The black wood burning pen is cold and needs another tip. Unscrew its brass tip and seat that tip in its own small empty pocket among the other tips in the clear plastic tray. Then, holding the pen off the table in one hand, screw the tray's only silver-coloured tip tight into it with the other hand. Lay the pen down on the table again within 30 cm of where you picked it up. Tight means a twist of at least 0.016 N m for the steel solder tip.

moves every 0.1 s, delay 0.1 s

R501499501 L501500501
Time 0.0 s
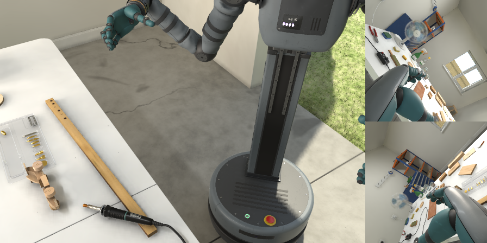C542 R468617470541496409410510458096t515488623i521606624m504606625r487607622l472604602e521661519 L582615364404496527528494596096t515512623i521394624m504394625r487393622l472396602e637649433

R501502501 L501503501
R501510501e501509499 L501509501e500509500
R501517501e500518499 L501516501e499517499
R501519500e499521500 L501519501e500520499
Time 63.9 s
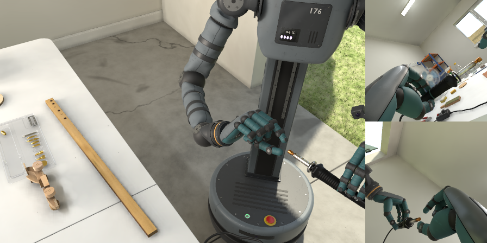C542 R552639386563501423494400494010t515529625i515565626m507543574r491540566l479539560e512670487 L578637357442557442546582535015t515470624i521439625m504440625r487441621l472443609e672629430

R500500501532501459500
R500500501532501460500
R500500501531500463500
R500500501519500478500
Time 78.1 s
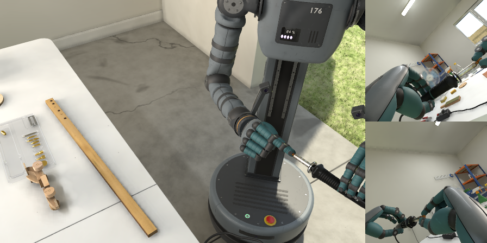C542 R556639382563499422442432454000t515539625i517557626m506544566r490541559l479541553e530675493 L578637357442557442546582535016t515470624i521440625m504440625r488441621l472443609e672629430

R499499501481501523500
R500499502480500525500
R500499502479500526500
R500500501479500526500
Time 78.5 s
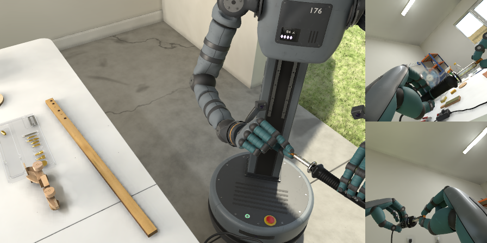C542 R556639382563499422471407478000t515539625i517557626m506545564r490542557l478541552e518672487 L578637357442557442546582535016t515470624i521440625m504440625r488441621l472443609e672629430

R500500501479500526500e484489481
R500499501479500526500
R499499501479500526500 Lt504479493r500501500
R499499501479500526500
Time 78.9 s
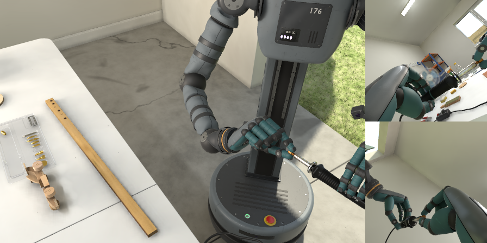C542 R556639382563499422511401511000t515539625i517557626m506545564r490542557l478541552e510667480 L578637357442557442546582535016t515470624i521440625m504440625r488441621l472443609e672629430

R500499501478500526500
R500499501479501526500
R500500501479501526500
R500500502479500526500
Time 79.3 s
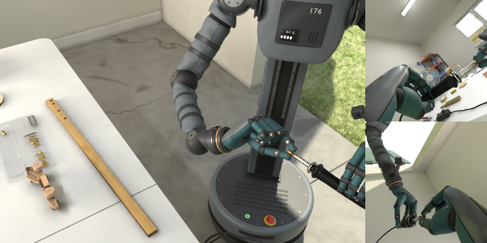C542 R556639382563499422548422540000t515539625i517557626m506545564r490542557l478541552e503660473 L578637357442557442546582535015t515470624i521440625m504440625r488441622l472443609e672629430

R500499501479500526500
R500499501479500526500
R500499501479500526500
R500499502479501526500t502509497r500501500
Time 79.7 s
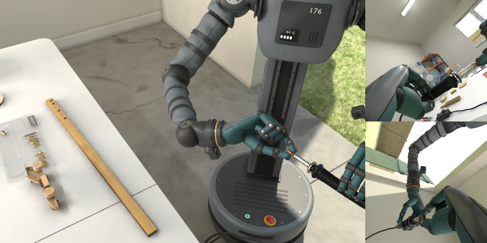C542 R556639382563499422572464559000t515539625i517557626m506545564r490542557l478541552e498653468 L578637357442557442546582535016t515470624i521440625m504440625r488441622l472443609e672629430

R501499502479501526500
R501500501479500526500
R500499501479500526500
R500499501479501526500
